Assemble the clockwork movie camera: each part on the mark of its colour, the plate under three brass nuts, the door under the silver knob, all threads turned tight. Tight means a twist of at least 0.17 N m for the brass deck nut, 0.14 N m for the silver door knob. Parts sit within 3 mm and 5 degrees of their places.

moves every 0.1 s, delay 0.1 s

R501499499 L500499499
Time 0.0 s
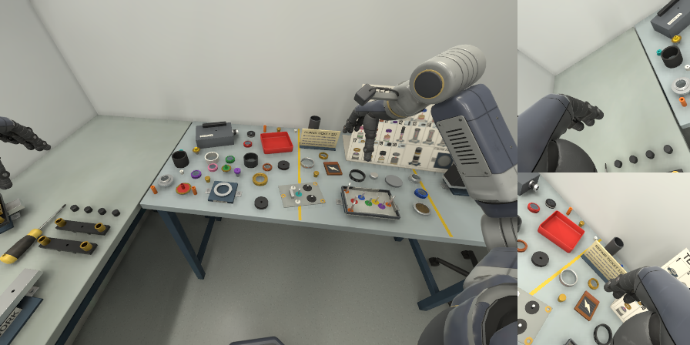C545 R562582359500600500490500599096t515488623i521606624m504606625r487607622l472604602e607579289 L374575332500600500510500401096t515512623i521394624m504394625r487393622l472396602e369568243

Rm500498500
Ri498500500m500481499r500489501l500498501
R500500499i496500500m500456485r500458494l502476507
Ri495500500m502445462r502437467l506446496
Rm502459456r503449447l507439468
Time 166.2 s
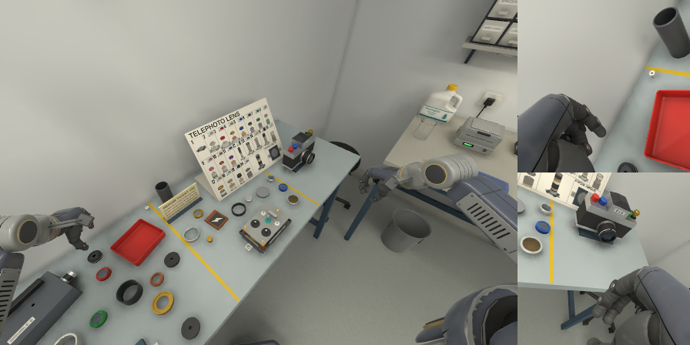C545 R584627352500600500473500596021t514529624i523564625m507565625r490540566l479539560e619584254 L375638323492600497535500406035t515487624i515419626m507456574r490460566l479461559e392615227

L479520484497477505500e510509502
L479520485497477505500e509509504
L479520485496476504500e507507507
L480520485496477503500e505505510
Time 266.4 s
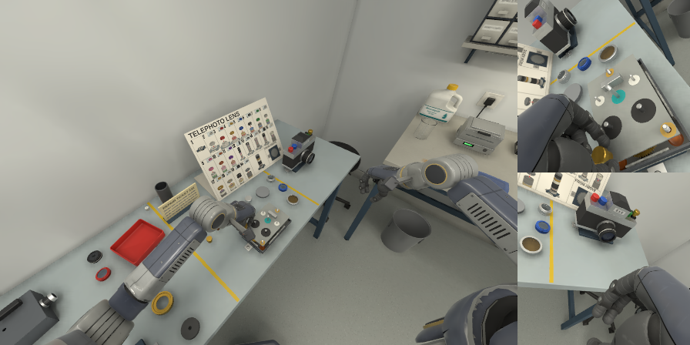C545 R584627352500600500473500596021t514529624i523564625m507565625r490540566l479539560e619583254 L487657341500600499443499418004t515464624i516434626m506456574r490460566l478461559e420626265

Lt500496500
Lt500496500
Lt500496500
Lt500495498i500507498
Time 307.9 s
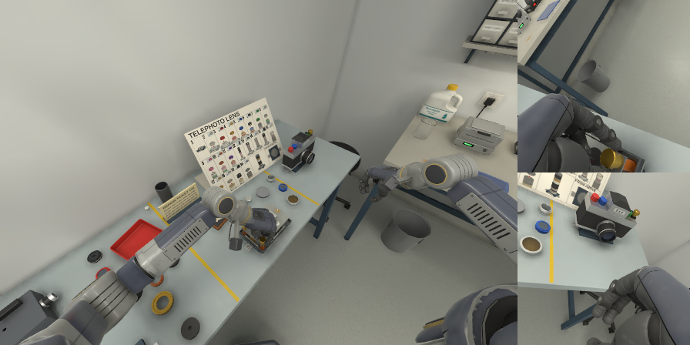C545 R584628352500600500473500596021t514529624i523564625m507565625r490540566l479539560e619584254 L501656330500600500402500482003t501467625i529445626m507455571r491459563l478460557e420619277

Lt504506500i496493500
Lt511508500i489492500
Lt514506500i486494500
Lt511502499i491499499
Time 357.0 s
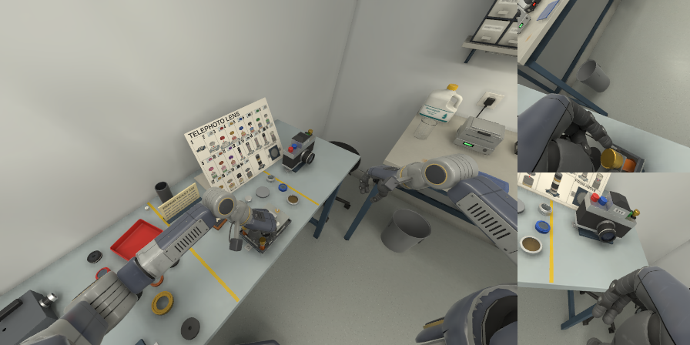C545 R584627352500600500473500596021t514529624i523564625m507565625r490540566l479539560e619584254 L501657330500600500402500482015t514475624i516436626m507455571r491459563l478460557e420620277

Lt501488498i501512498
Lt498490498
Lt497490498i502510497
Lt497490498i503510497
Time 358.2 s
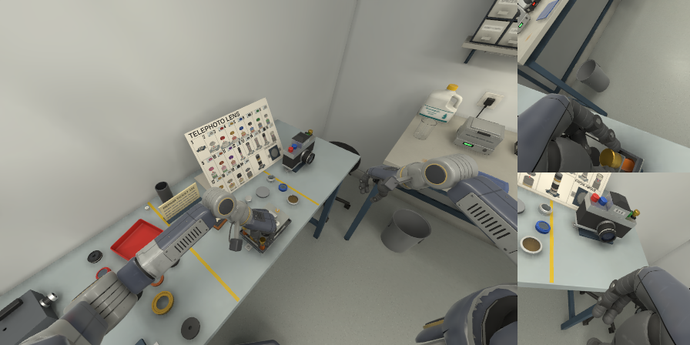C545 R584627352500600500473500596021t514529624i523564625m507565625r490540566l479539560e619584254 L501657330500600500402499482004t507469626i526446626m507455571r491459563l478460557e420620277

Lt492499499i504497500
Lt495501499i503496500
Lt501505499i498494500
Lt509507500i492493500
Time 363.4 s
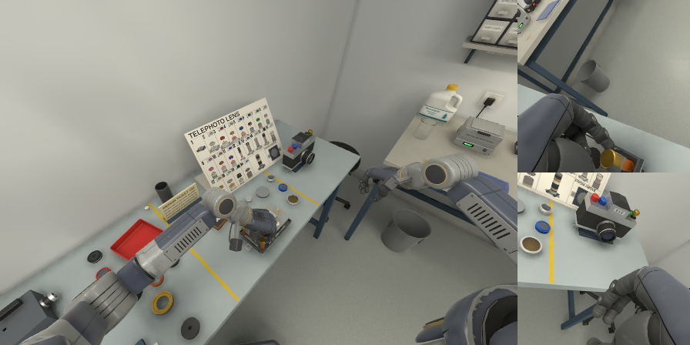C545 R584627352500600500473500596021t514529624i523564625m507565625r490540566l479539560e619584254 L501657330500600500402500482007t511471625i521441626m507456570r490459563l478459557e420620277

Lt498486498
Lt494495499i503502500
Lt493498499i503499500
Lt494500499i504498499
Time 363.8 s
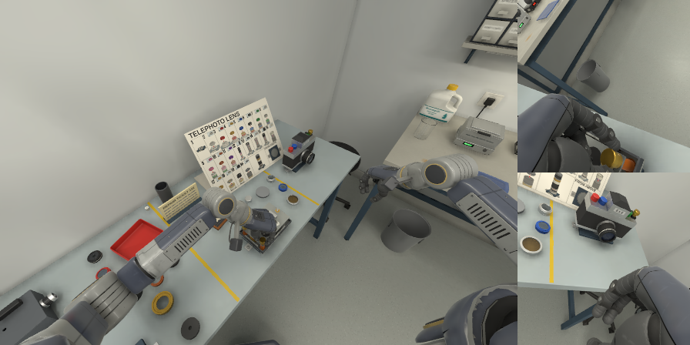C545 R584627352500600500473500596021t514529624i523564625m507565625r490540566l479539560e619584254 L501657330500600500402500482002t503467625i527444626m507456571r490459563l478459557e420620277

Lt498503500i501496500
Lt505506500i496493500
Lt512508500i490493500
Lt515506500i487495500
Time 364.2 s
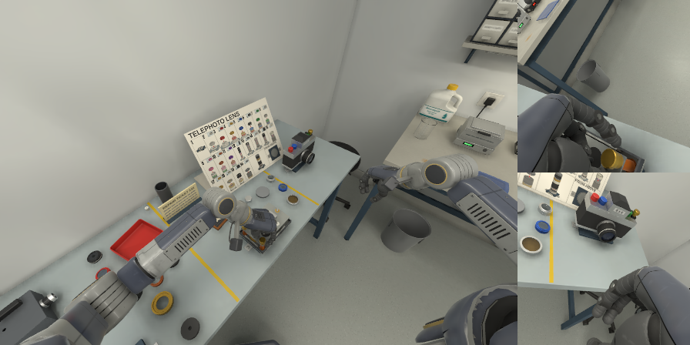C545 R584627352500600500473500596021t514529624i523564625m507565625r490540566l479539560e619584254 L501657330500600500402500482009t503471625i527439626m507456571r490459563l478459557e420620277

Lt511502500i491499500
Lt506496499i496505499
Lt502490498i500510498
Lt500488498i501512498r500500501
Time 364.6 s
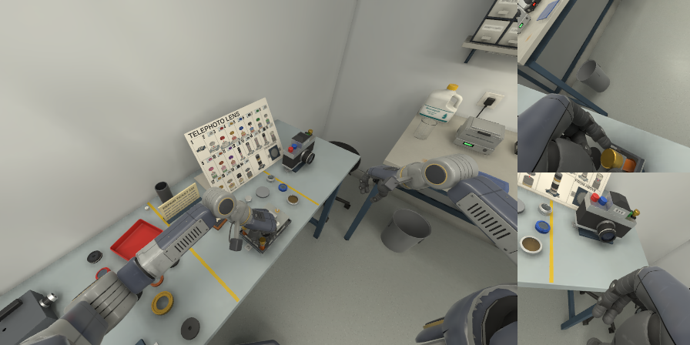C545 R584627352500600500473500596021t514529624i523564625m507565625r490540566l479539560e619584254 L501657330500600500402500482011t516473625i516439625m507456571r490459563l478459557e420620277

Lt498490498
Lt497490498
L499500499t497490498i503510497
Lt496489498i504510497
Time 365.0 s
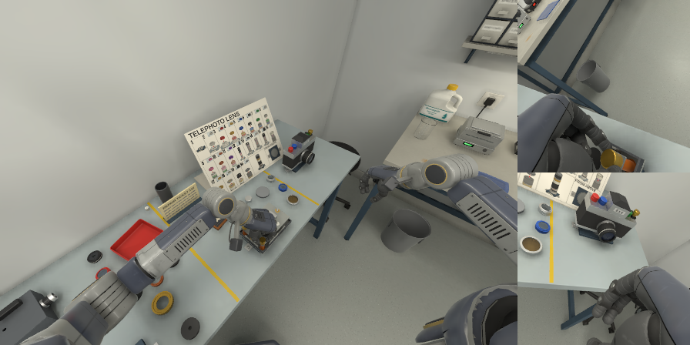C545 R584627352500600500473500596021t514529624i523564625m507565625r490540566l479539560e619584254 L501657330500600500402500482009t515472625i516440626m507456571r490459564l478459557e420620277

Lt495488498i505510497
Lt495487498i504511497
Lt495486498i503511497
Li502512497
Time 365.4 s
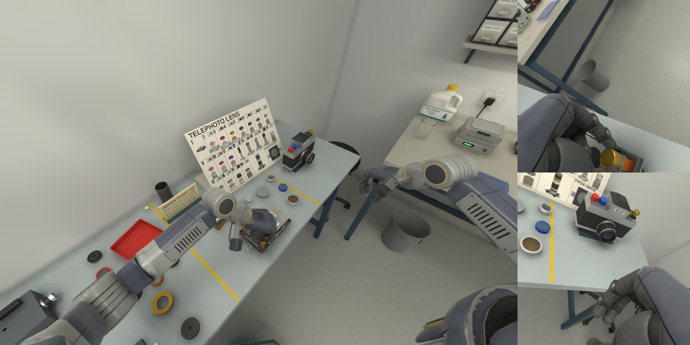C545 R584627352500600500473500596021t514529624i523564625m507565625r490540566l479539560e619584254 L501657330500600500402500482006t510470625i523442626m507456571r490459564l478459557e420620277

Lt498486498
Lt493497499i503501500
Lt492499499i504498500
Lt495502499i503496500
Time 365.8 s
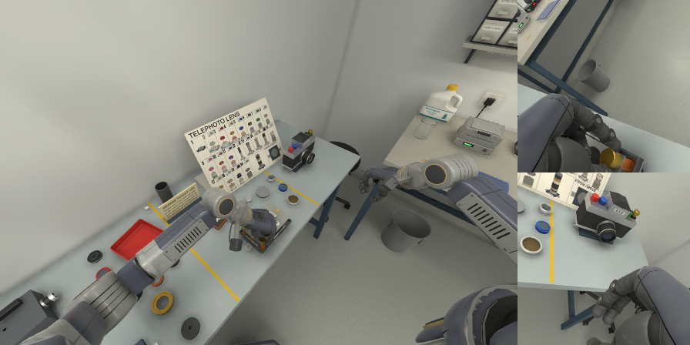C545 R584627352500600500473500596021t514529624i523564625m507565625r490540566l479539560e619584254 L501657330500600500402500482002t502467625i528444626m507456571r490459564l478459557e420620277

Lt502505500i499494500
Lt509507500i492493500
Lt514507500i487493500
Lt513503500i489497500
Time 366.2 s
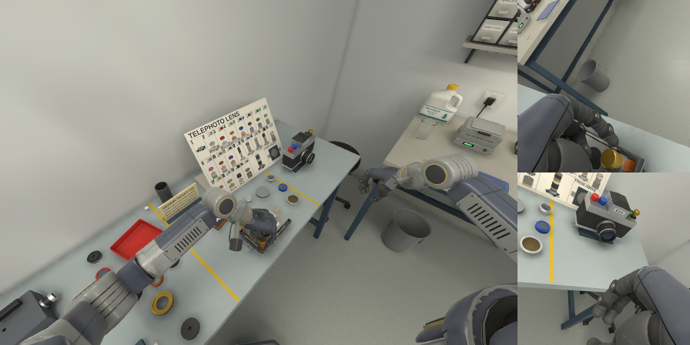C545 R584627352500600500473500596021t514529624i523564625m507565625r490540566l479539560e619584254 L501657330500600500402500482013t509474625i522437626m507456571r490459564l478459557e420620277

Lt508498499i494502499
Lt503492498i498509498
Lt501488498i501512498
Lt498490498i501510498
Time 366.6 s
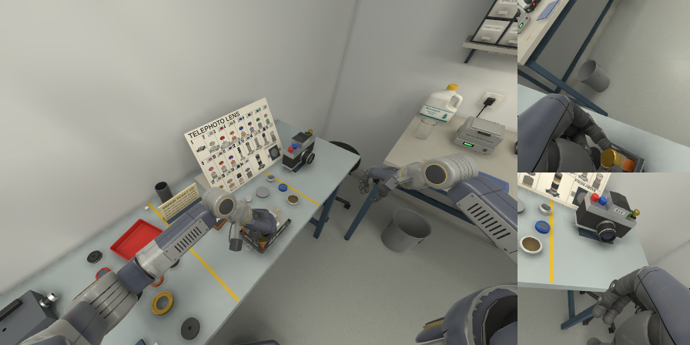C545 R584627352500600500473500596021t514529624i523564625m507565625r490540566l479539560e619584254 L501657330500600500402500482009t516472624i516440625m507456571r490459564l478459557e420620277

hold
Lt497490498i503510497
Lt497489498i504510497
Lt495488498i504510497
Li504511497
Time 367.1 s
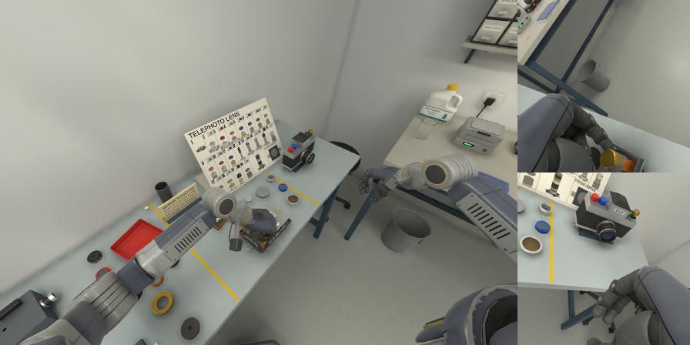C545 R584627352500600500473500596021t514529624i523564625m507565625r490540566l479539560e619584254 L501657330500600500402500482008t514471625i519441626m507456571r490459564l478459557e420620277

Lt494487498i503511497
Lt495486498i502512497
Li501511497
Lt494496499i503502500
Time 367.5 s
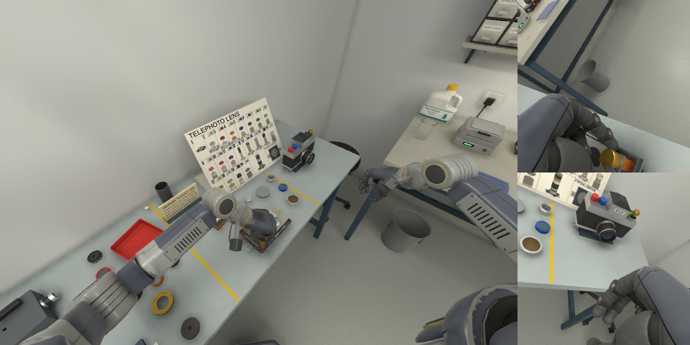C545 R584627352500600500473500596021t514529624i523564625m507565625r490540566l479539560e619584254 L501657330500600500402500482004t507469626i525444626m507456571r490459564l478459557e420620277

Lt493498499i504499500
Lt494501499i504498499
Lt499503500i501496500
Lt507507500i495493500
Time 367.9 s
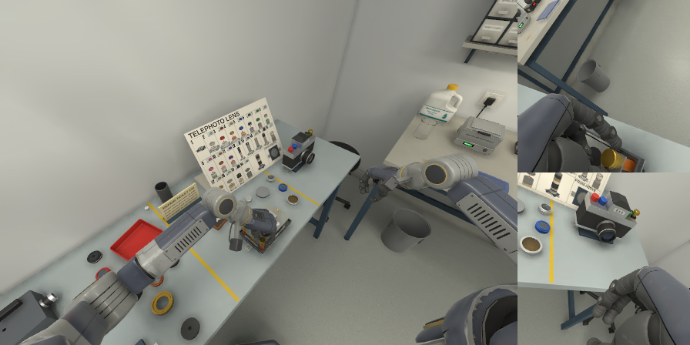C545 R584628352500600500473500596021t514529624i523564625m507565625r490540566l479539560e619584254 L501657330500600500402500482004t499468624i530443625m507456571r490459564l478459557e420620277

Lt513508500i488493500
Lt515506500i487495500
Lt510501500i492500500
Lt505494499i497506499
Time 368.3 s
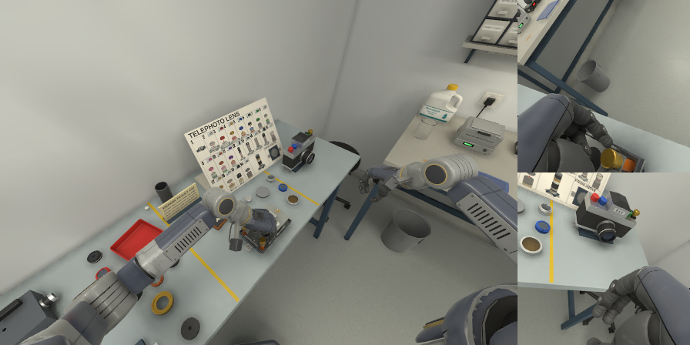C545 R584627352500600500473500596021t514529624i523564625m507565625r490540566l479539560e619584254 L501657330500600500402500482015t515475625i516436626m507456571r490459564l478459557e420620277

Lt501489498i500511498
Lt500488498i501511498
Lt498490498i502510498
Lt497490498
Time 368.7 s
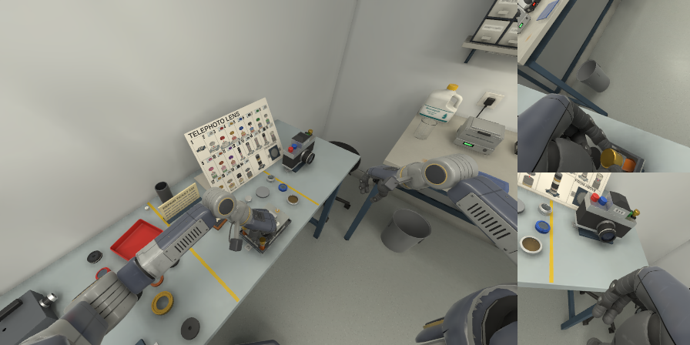C545 R584627352500600500473500596021t514529624i523564625m507565625r490540566l479539560e619583254 L501657330500600500402500482008t515471625i516440626m507456571r490459564l478459557e420620277

Lt496490498i503510497
Lt496489498i504510497
Lt495488498i504511497
Lt495487498i504511497
Lt495486498i503511497
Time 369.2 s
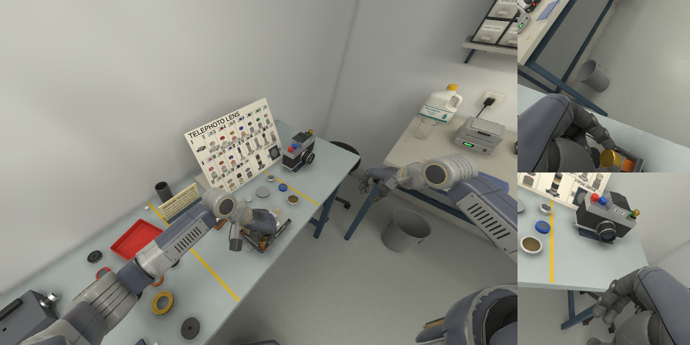C545 R584627352500600500473500596021t514529624i523564625m507565625r490540566l479539560e619584254 L501657330500600500402500482007t513471625i521442626m507456571r490459564l478459557e420620277

Lt495486498i501511497
Lt497486497i500510497
Lt493497499i504500500
Lt491499499i505498500
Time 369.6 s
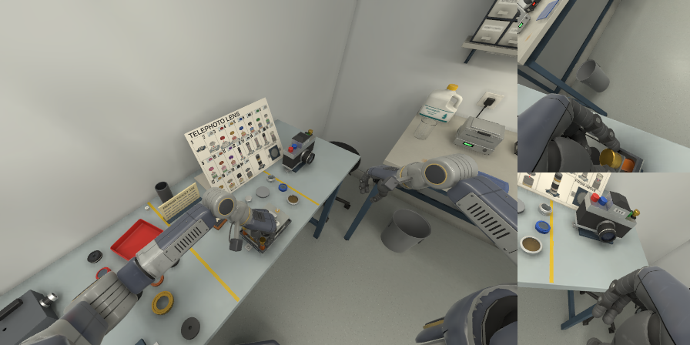C545 R584628352500600500473500596021t514529624i523564625m507565625r490540566l479539560e619584254 L501657330499600500402499482003t506469626i527446626m507456571r490459564l478459557e420620277

Lt494501499i503496500
Lt502505499i497493500
Lt510507500i490492500
Lt514507500i486493500
